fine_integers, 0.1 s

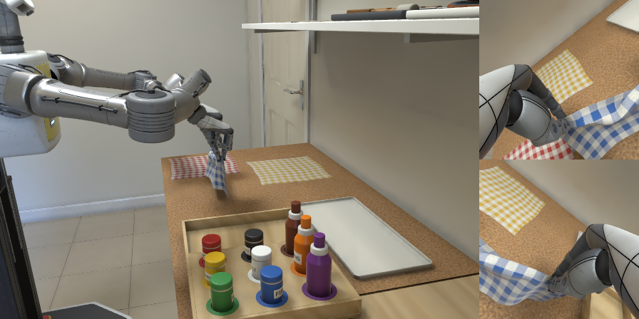R 623 -127 163, 3 -1 -100, 100 -6 3, 0, tips 17 44 135, 18 56 136, 7 49 68, -11 46 60. L 635 70 165, 2 0 -100, -100 6 -3, 0, tips 17 -42 134, 18 -57 135, 7 -48 68, -11 -46 60. Base. Camera 375 -1354 568, 23 92 -32, 97 -26 -4
62302,-12739,16338,22659,21376,233,0,1728,4365,13548,1813,5602,13584,700,4852,6757,-1081,4617,6010,63509,6963,16483,-21381,22800,-305,0,1723,-4225,13355,1849,-5718,13482,686,-4840,6757,-1089,-4623,6024,0,0,0

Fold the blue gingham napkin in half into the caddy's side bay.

62275,-12800,17139,22679,21375,192,0,2200,8057,11772,2477,2114,11671,699,4802,6797,-1078,4602,6040,63485,6905,17389,-21383,22812,-290,0,2021,-7216,11957,2326,-2852,11950,682,-4843,6750,-1087,-4626,6017,-13,11,0
